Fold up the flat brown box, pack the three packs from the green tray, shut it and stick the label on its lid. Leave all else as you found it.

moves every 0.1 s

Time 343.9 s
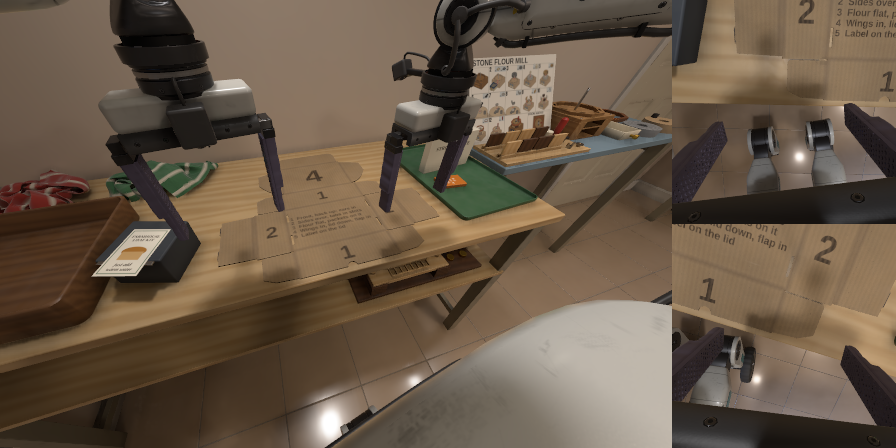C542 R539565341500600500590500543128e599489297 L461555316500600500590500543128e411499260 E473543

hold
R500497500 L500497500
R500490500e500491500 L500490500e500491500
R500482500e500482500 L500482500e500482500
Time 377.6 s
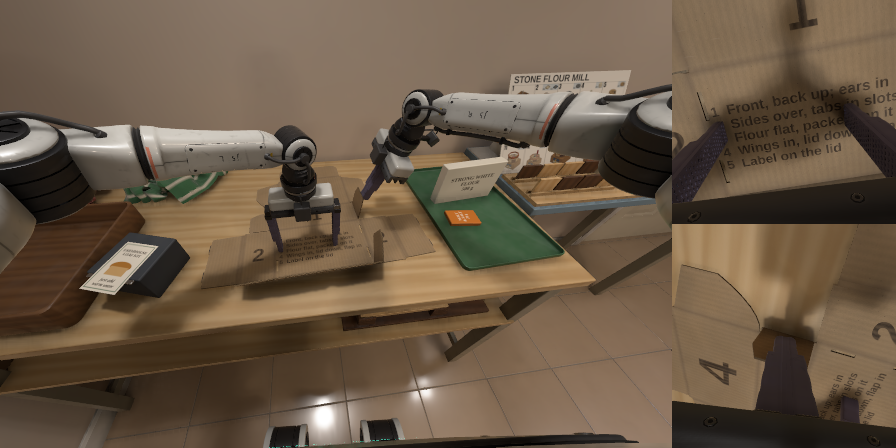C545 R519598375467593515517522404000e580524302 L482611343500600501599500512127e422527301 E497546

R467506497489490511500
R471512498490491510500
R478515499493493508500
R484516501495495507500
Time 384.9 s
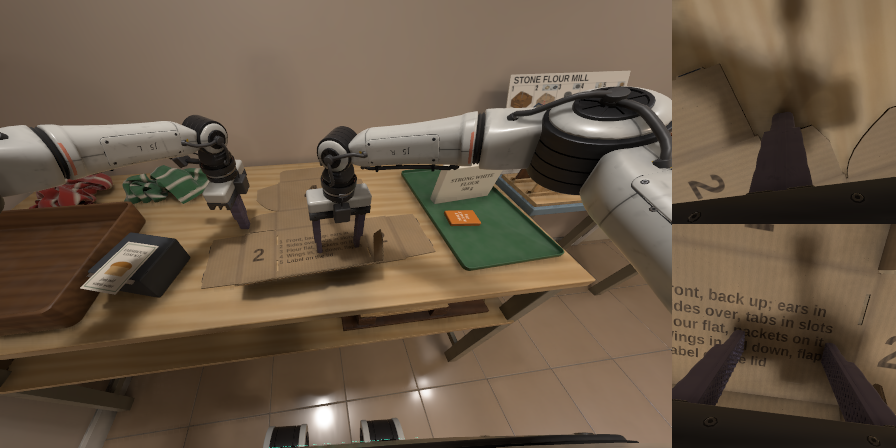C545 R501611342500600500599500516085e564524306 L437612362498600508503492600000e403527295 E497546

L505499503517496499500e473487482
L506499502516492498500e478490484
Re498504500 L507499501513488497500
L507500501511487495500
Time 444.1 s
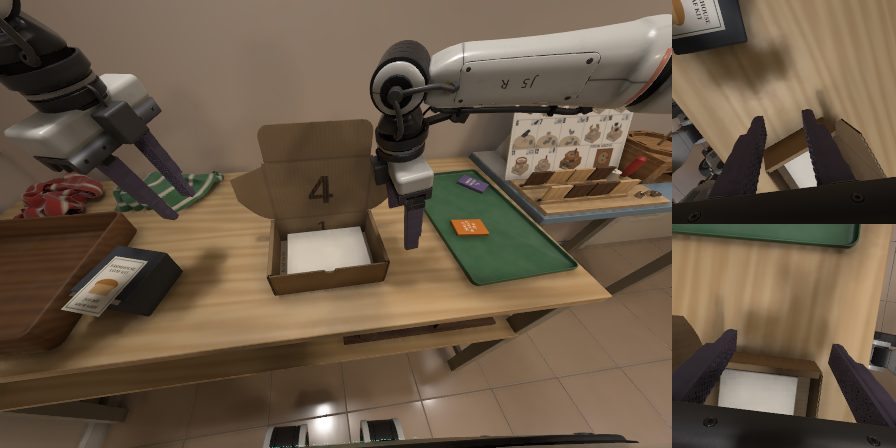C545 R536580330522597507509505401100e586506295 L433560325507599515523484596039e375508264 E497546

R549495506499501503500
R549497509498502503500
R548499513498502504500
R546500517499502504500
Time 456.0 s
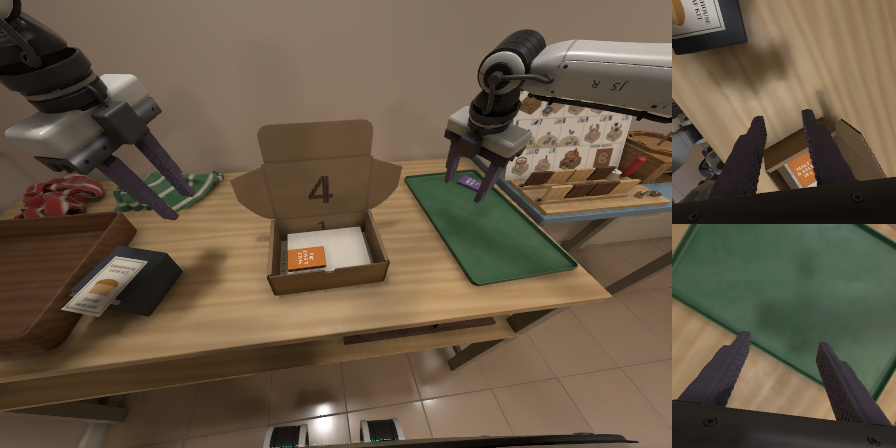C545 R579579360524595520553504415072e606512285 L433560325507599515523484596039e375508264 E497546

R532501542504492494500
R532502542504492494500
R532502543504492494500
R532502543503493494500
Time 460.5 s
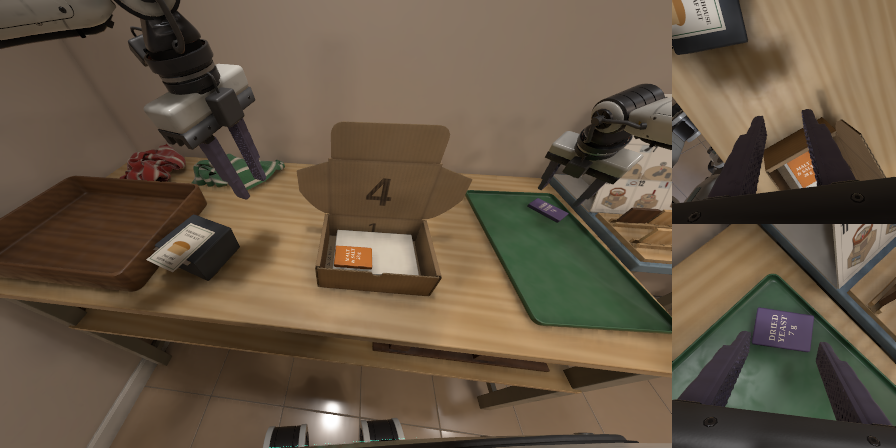C545 R650591366540588525552500415072e619523275 L461560338510599513544484588039e395503283 E497546

hold
hold
hold
hold
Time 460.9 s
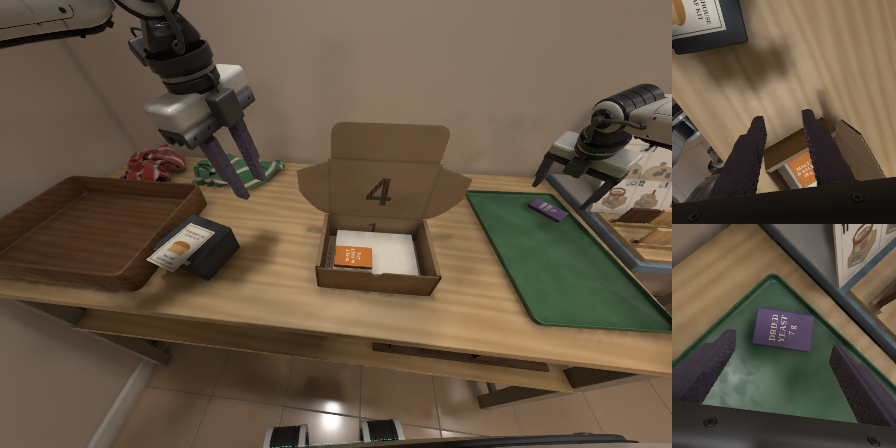C545 R650591366540588525552500415102e619523275 L461560338510599513544484588039e395503283 E497546

hold
R502503501
R505510503
R508518506
R510522507
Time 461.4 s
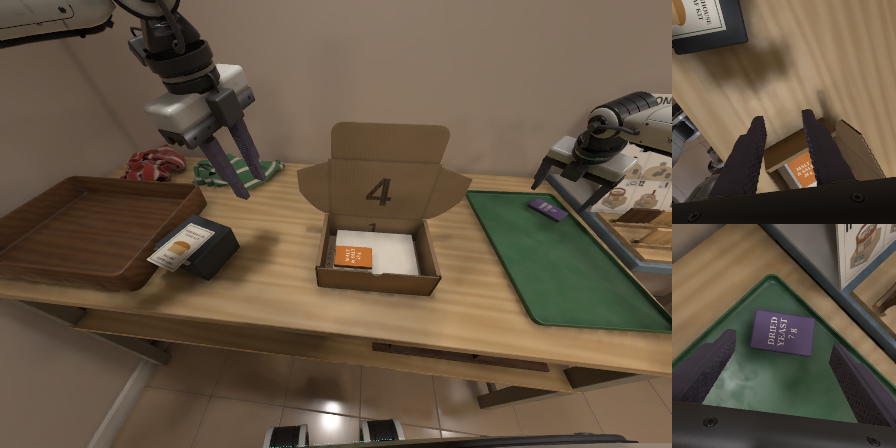C545 R652596367540588524552500415102e618526277 L461560338510599513544484588039e395503283 E497546

R510524507
R509524506
R507521505
R504516503
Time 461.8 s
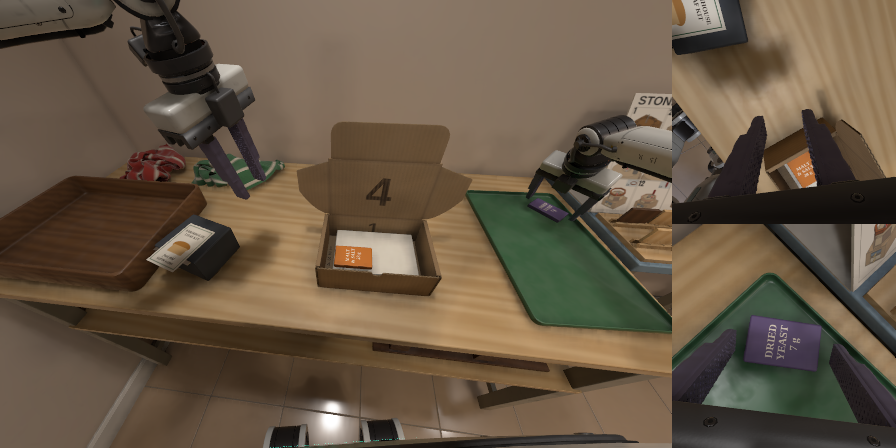C545 R656606370540588524552500415102e614531281 L461560338510599513544484588039e395503283 E497546

R502511501
R501505500
hold
hold
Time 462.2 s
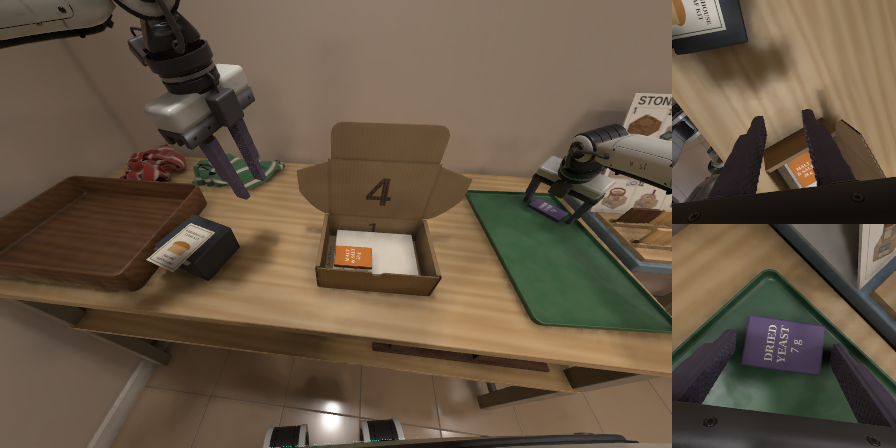C545 R657609370540588525552500415102e614533282 L461560338510599513544484588039e395503283 E497546

hold
hold
R500500500500500500497
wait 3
R500500500500500500497
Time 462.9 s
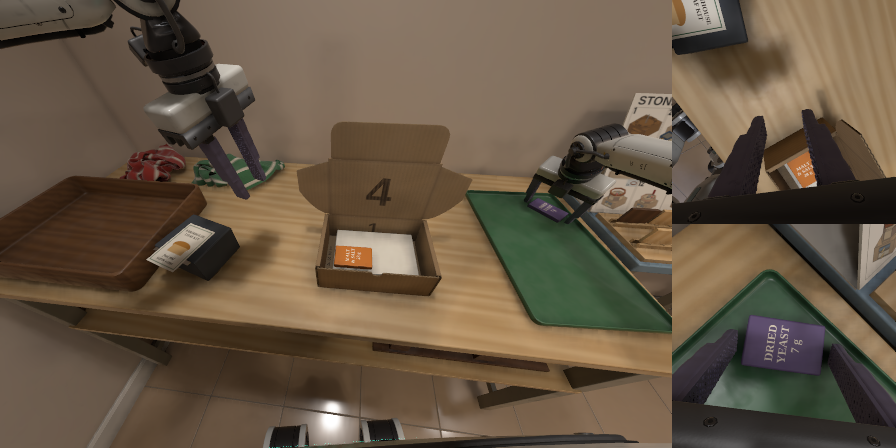C545 R657609370540588525552500415096e614533282 L461560338510599513544484588039e395503283 E497546

hold
R500500500500500500497
hold
R500500500500500500497
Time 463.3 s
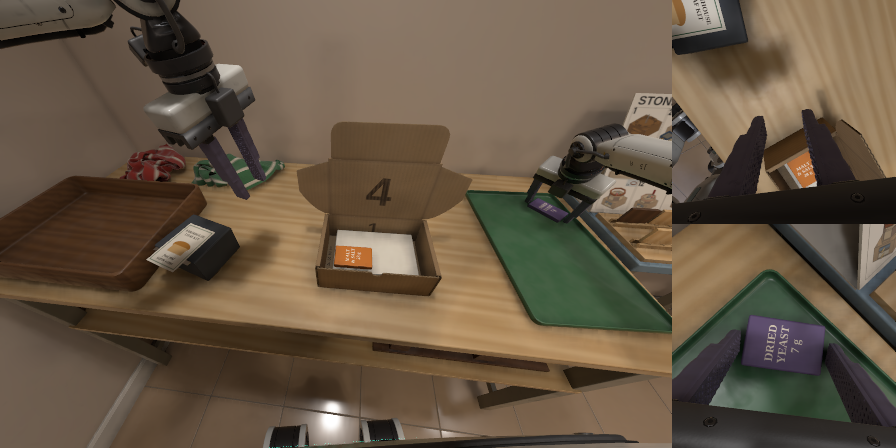C545 R657609370540588525552500415090e614533282 L461560338510599513544484588039e395503283 E497546

hold
R500500500500500500497
hold
R500500500500500500497
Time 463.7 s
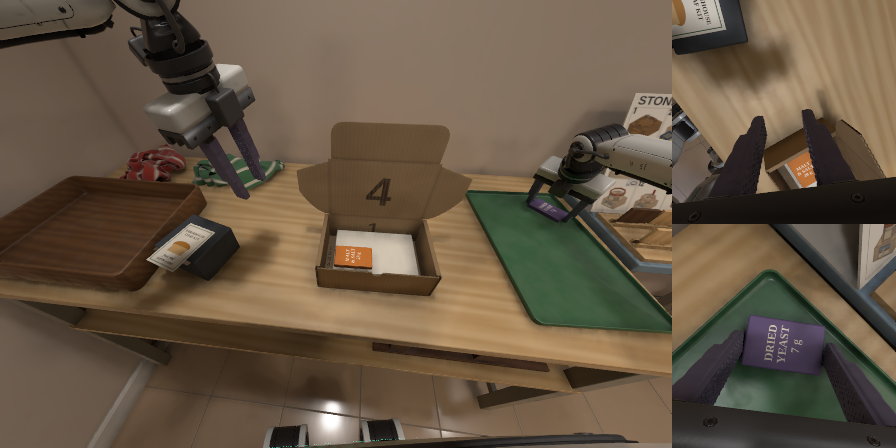C545 R657609370540588525552500415085e614533282 L461560338510599513544484588039e395503283 E497546

hold
R500500500500500500497
hold
R500495500
R500485500
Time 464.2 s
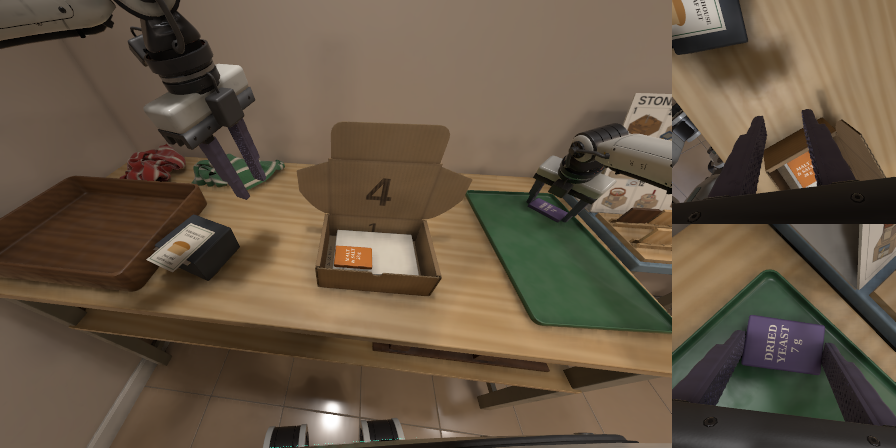C545 R657608370540588525552500415084e614532282 L461560338510599513544484588039e395503283 E497546

R500471500
R499458499
R493453494500502500500
R482458486500504500500
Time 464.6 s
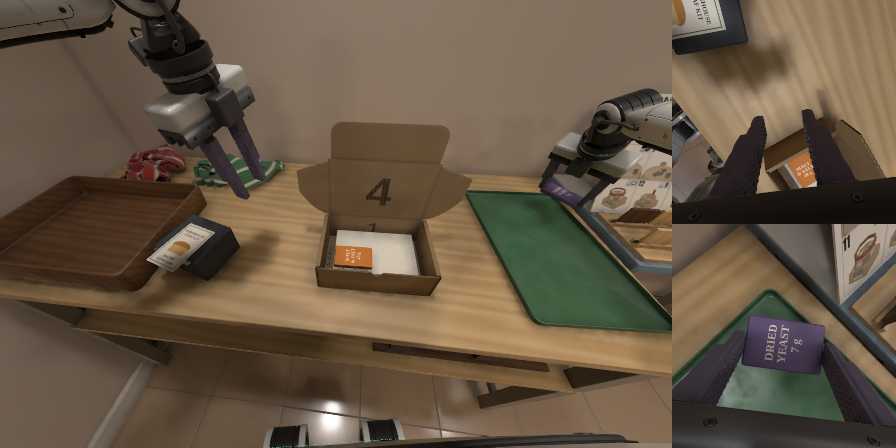C545 R655591369540588524551500414084e616525279 L461560338510599513544484588039e395503283 E497546

R472470478500506500500
R463484472500507500500
R459494469500508501500e511490483
R458498468500509501500
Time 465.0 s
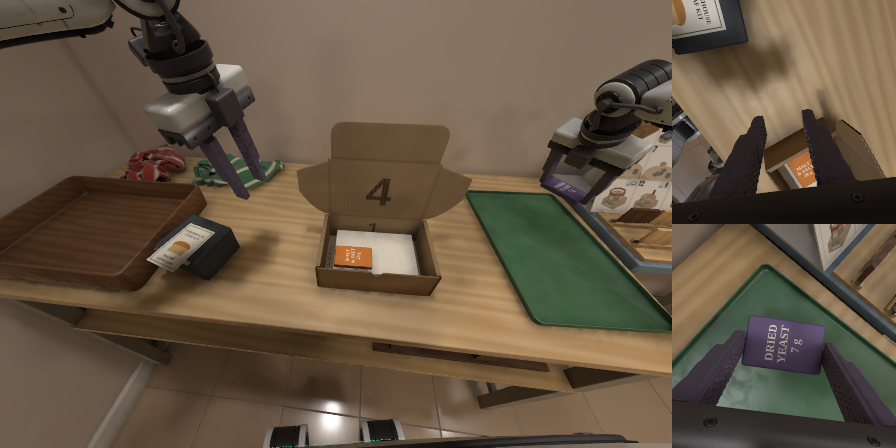C545 R640582358543588521543501410084e622519270 L461560338510599513544484588039e395503283 E497546

R457499467500509500500
R457499467499509501500
R457499467499509501500
R457499467499509501500
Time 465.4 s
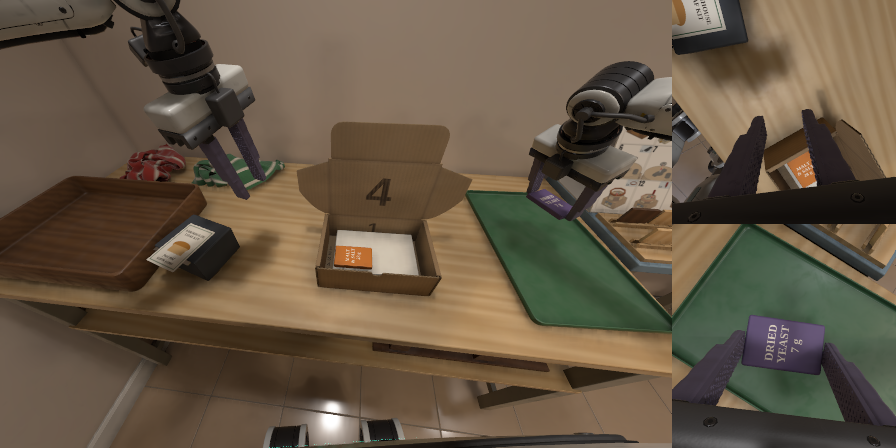C545 R621581345545588516530502405084e624518266 L461560338510599513544484588039e395503283 E497546

R456499468500509501500
R456499468500509501500
R456499467499509501500e491491510
R456499467499509501500e489489512
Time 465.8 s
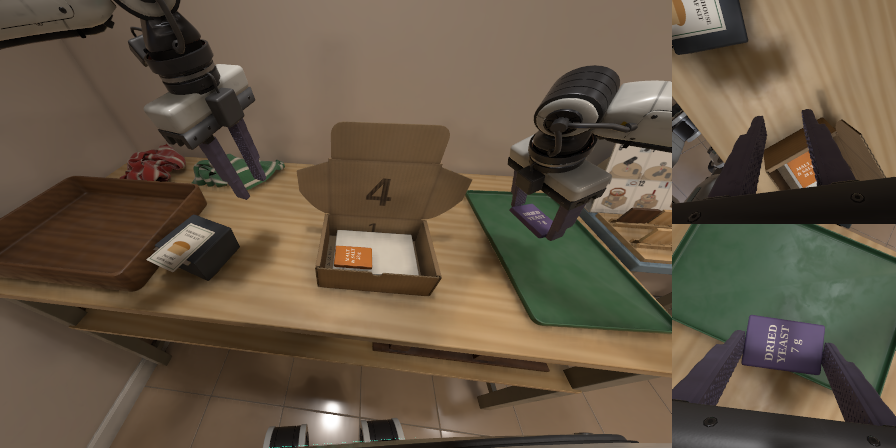C545 R605580333546588512519503402084e622515269 L461560338510599513544484588039e395503283 E497546

R455499469499509500500
R453500472499508501500
R451501477500508501500e473482523
R449502484500508501500e464479527
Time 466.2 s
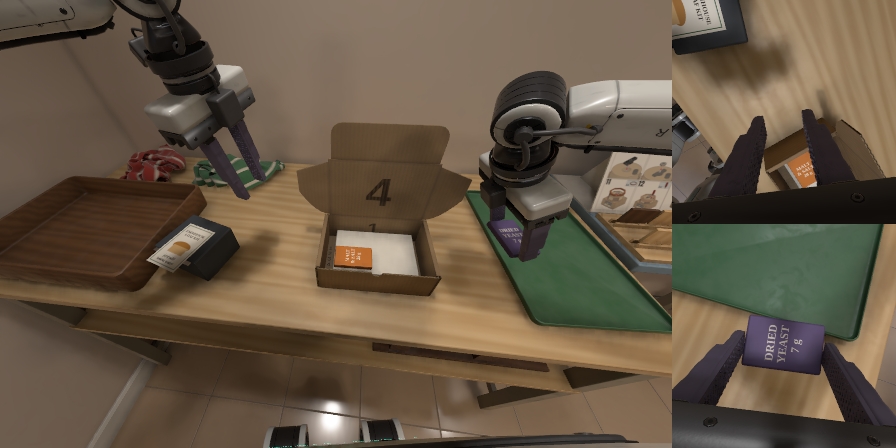C545 R582580319547588506505504400084e613510277 L461561338510599513544484588039e395504283 E497546

R447502493499507501500e459485530
R446504501499506501500e455492531
R447505507500505501500e450487526
R447505509500504501500e449489522
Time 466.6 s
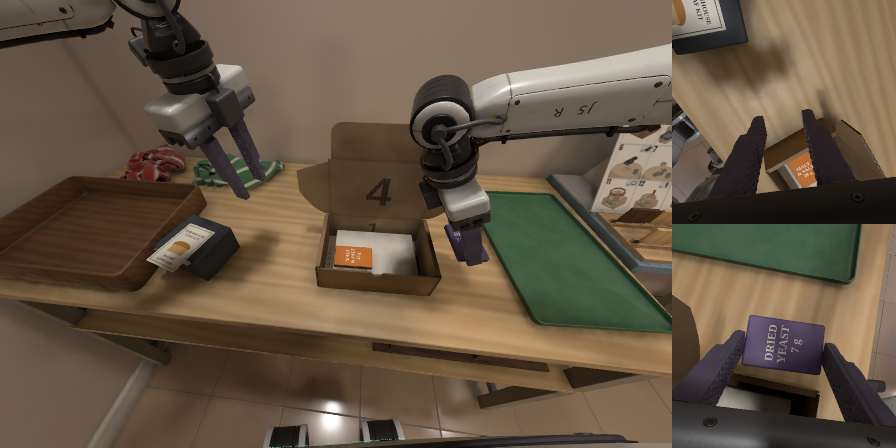C545 R559581319548588501496503400084e593503290 L461561338510599513544484588039e395503283 E497546

R449503510500504501500e451498520
R451504511500504501500e454504517
R458504510500503501500
R470503506
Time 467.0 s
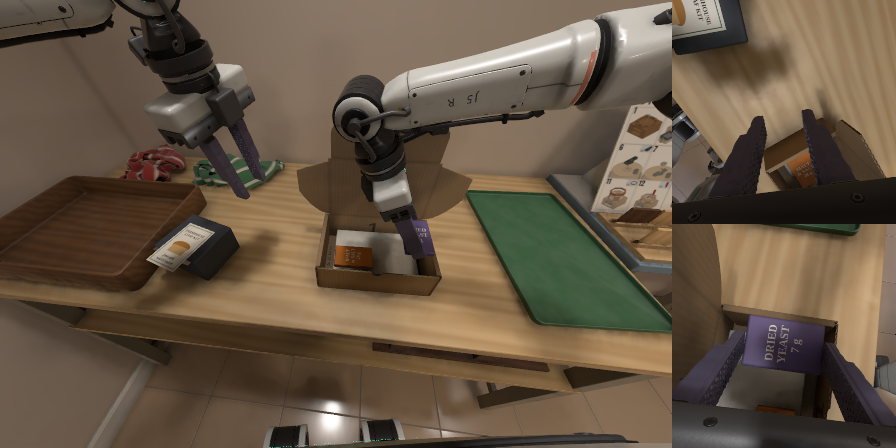C545 R538582324547588497490503401084e573504298 L461560338510599513544484588039e395503283 E497546

R484501503501501501500
R494501501
hold
hold
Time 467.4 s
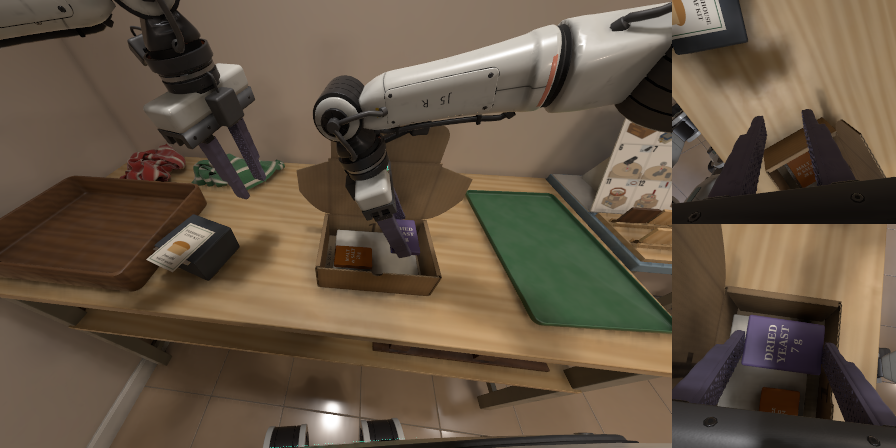C545 R533583325547588498489503401084e569504299 L461560338510599513544484588039e395503283 E497546

hold
R500507501
R500515501
R500524500
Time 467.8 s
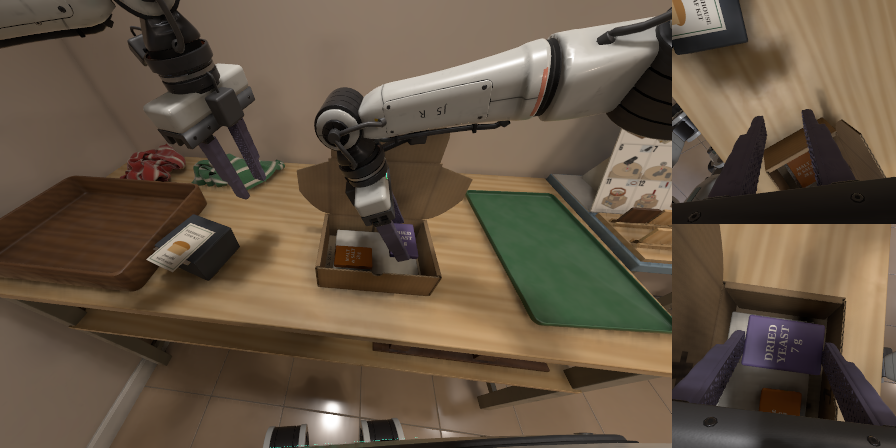C545 R533587326547588498488504401084e569506300 L461560338510599513544484588039e395503283 E497546

R500530500
R500530500
R500525501
R500517500
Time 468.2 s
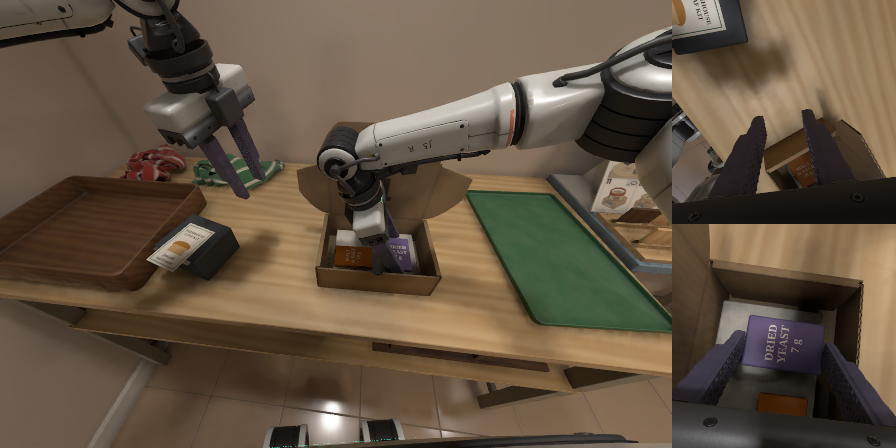C545 R533599326547588498489503401084e568513302 L461560338510599513544484588039e395503283 E497546

R500511500
R500506500
hold
hold
R500499500500500500512
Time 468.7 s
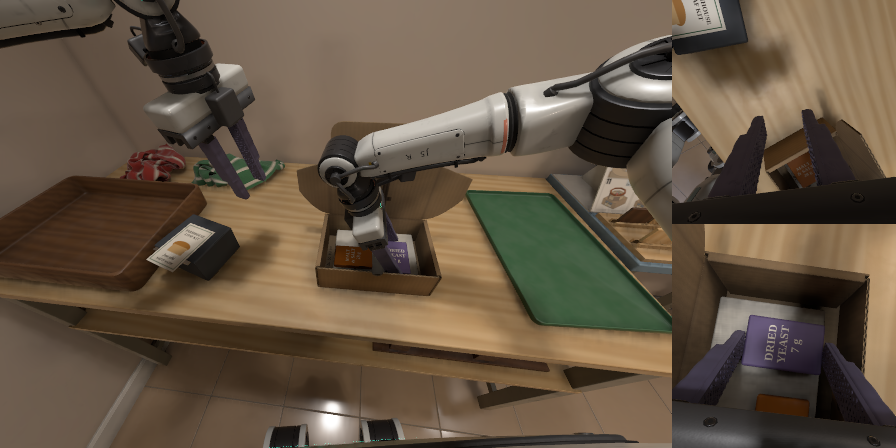C545 R533601326547588498489503401084e567514303 L461560338510599513544484588039e395503283 E497546

hold
R500500500
hold
hold
hold
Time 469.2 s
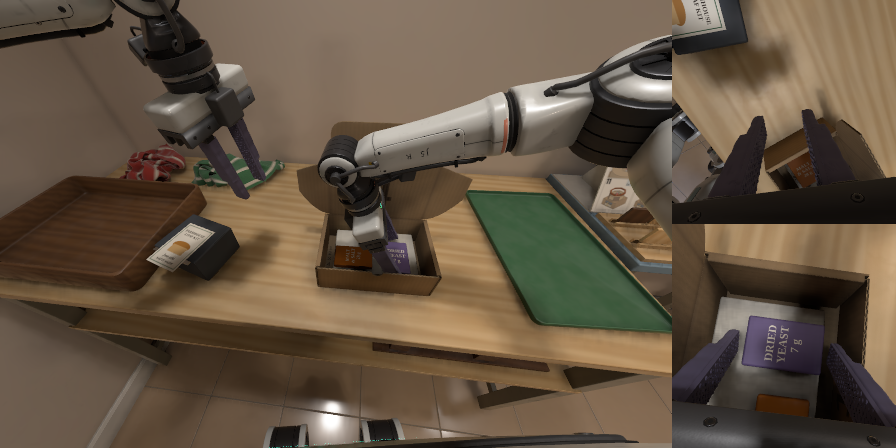C545 R533601326547588498489503401096e567514303 L461560338510599513544484588039e395503283 E497546

R500498500
R500490500500500501500
R499481500501500503500
R499471500501500505500
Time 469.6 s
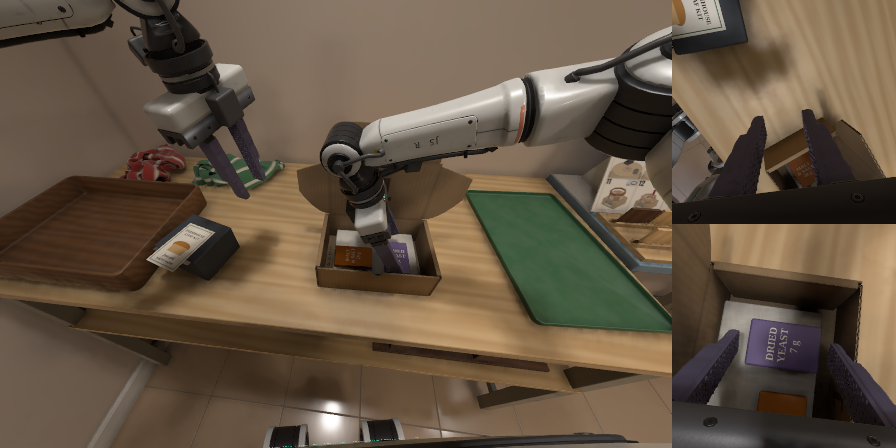C545 R533595326544590499489504401096e569512302 L461560338510599513544484588039e395503283 E497546

R499463500501500506500
R502460500501499507500e519477488
R507460499501499507500 L501499500
R516461498501500509500 L507496498499496501500
